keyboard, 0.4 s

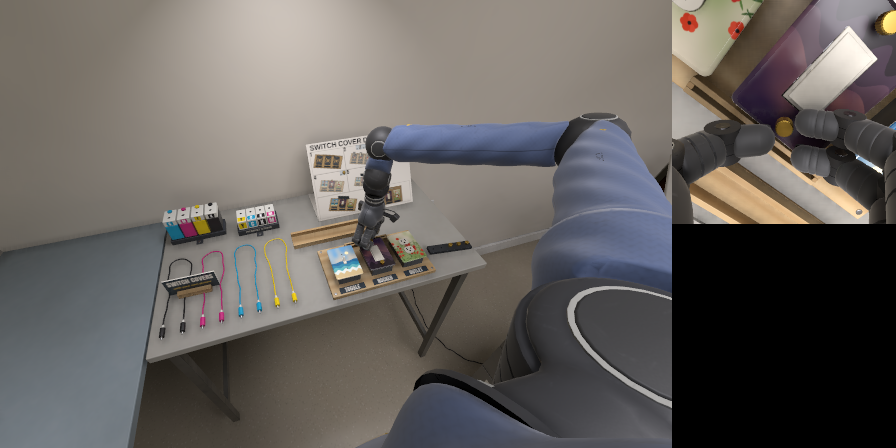R 112 716 674, -1 100 0, -56 -1 -83, 13, tips 0 -19 158, 15 17 160, -15 16 160. Base. Head -32 43. Camera 1637, 0 69 73, 100 0 0

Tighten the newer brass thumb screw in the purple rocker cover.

> a1 s6 q41
